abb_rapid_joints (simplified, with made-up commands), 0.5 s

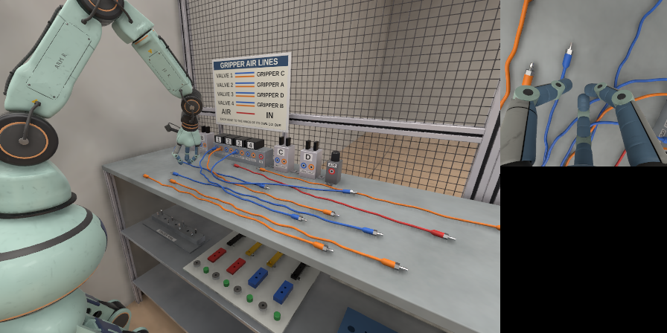R joints 10 22 116 37 41 -32, 436 16 69, 8 37 -93, 99 -14 3, 15, tips 0 -27 147, 9 5 146, -8 5 146. Torso joints 286. Base. Camera -127 -748 366, 74 58 -34, 61 -79 -2
MoveAbsJ [10.1,21.9,115.8,37.3,40.7,-32.2], v10, fine, tool0;
g_MoveTo 14.9;
Set_thumb [0.0,-26.6,146.5];
Set_index [8.7,5.1,146.3];
Set_middle [-8.3,4.9,146.4];
Set_torso [286.3];
Set_base [0.0,0.0,0.0];

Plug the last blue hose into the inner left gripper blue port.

MoveAbsJ [13.9,23.3,116.9,40.6,45.3,-49.1], v60, fine, tool0;
g_MoveTo 15.1;
Set_thumb [0.0,-26.9,146.9];
Set_index [8.8,5.2,146.3];
Set_middle [-8.3,5.0,146.4];
